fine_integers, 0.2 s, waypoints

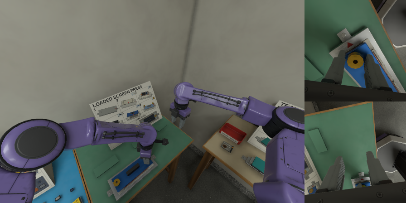R 510 -291 175, 0 0 -100, -93 -37 0, 44. L 433 -94 52, 0 0 -100, -92 38 0, 38. Base. Camera 132 -27 670, 75 -24 -62, -30 -95 0
50961,-29138,17546,26014,-17539,21,4359,43333,-9352,5249,17467,-26112,-32,3793,0,0,0

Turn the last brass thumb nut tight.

50992,-29123,17500,25916,-17751,-81,4359,43343,-9356,5209,10580,-29592,-33,1993,-10,-2,4
